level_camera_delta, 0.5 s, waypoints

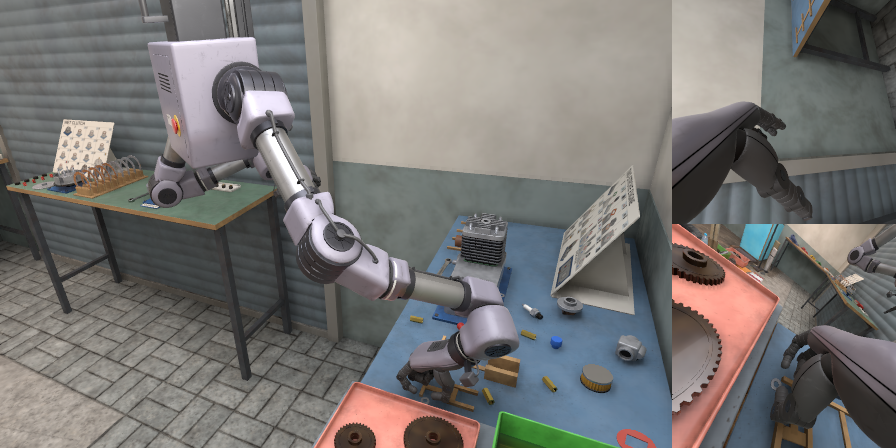R 141 693 657, -5 100 1, -84 -5 55, 14, tips 15 26 108, 23 67 110, 5 43 74, -11 40 66, -27 38 59. L -153 538 1465, -11 74 67, -96 8 -25, 96, tips 15 12 123, 26 -105 124, 5 -106 125, -16 -106 122, -40 -102 103. Base. Camera 707, -2 42 91, 100 6 0

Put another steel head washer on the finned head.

R502518499500499499501t500500500i500500500m500500500r500500500l500500499 L500500500
